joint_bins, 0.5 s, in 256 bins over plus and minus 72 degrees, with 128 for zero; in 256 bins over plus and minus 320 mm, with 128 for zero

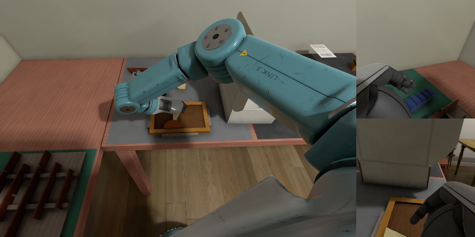R joints 93 7 -124 72 79 -103 -149, 519 -224 63, 44 -40 -81, -66 -75 1, 15, tips 16 25 124, 16 67 125, 6 43 73. L joints -40 30 46 132 65 -40 52, 359 421 159, 58 -58 -57, -71 -71 0, 96, tips 15 12 123, 21 -106 124, 4 -106 125. Torso joints 305. Base. Head -27 53. Camera 135 -34 553, 54 -28 -79, -46 -89 0

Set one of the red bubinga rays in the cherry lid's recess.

128 124 142 117 151 108 154 26 128 130 128 128 125 128 128 128 127 128 128 128 128 128 128 128 255 128 128 128 128 128 128 128 128 128 128 128 128 128 128 128
